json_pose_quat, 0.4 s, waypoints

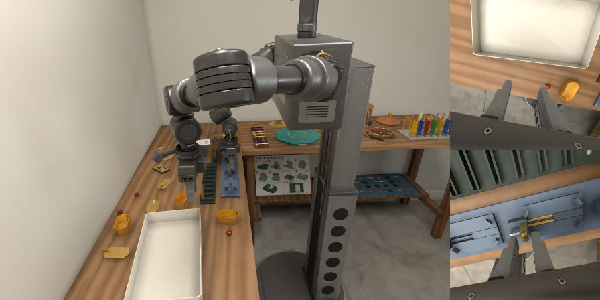R 323 -215 68, 0 0 -100, 0 -100 0, 21. L 441 340 284, 1 0 -100, 0 -100 0, 40. Base. Camera 318 1044 762, 3 -90 -43, -100 -1 -4
{"right": {"position": [0.323, -0.215, 0.068], "rotation": [0.001, 1.000, -0.001, 0.000], "gripper": 0.021}, "left": {"position": [0.441, 0.340, 0.284], "rotation": [0.000, 1.000, -0.001, 0.003], "gripper": 0.040}, "base": [0.000, 0.000, 0.000]}

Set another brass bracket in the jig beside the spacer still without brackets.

{"right": {"position": [0.328, -0.209, 0.100], "rotation": [0.001, 1.000, 0.004, 0.000]}, "base": [0.000, 0.000, 0.001]}
